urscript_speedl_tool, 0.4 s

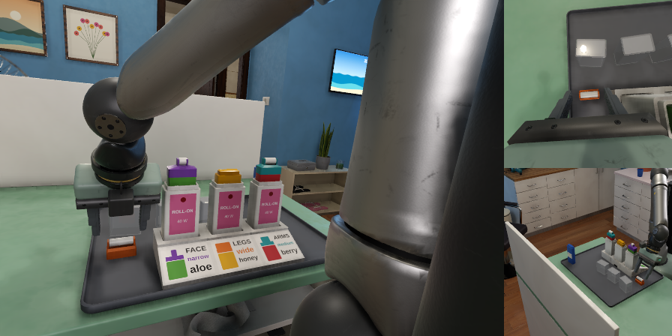R -206 215 433, -22 88 43, 89 0 45, 60. Base. Camera 277, 2 22 98, 100 -9 0

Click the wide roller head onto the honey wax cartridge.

speedl(in_tool([-0.044, 0.002, 0.076, 0.00, 0.00, 0.00]), a=5)
rq_move(116)
set_base([0.000, 0.000, 0.000])
